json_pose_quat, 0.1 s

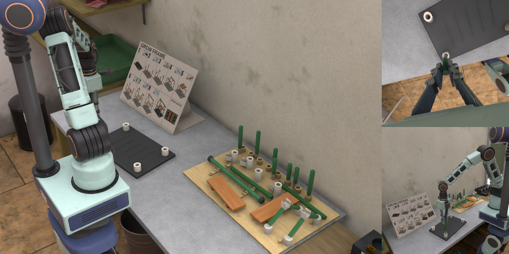R 225 426 1012, 0 -1 -100, 0 -100 1, 15. Base. Camera -367 -1116 2012, 47 68 -56, 82 -57 -1
{"arm": {"position": [0.225, 0.426, 1.012], "rotation": [0.003, 1.000, 0.002, 0.001], "gripper": 0.015}, "base": [0.000, 0.000, 0.000]}

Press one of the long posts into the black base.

{"arm": {"position": [0.225, 0.424, 0.995], "gripper": 0.000}}
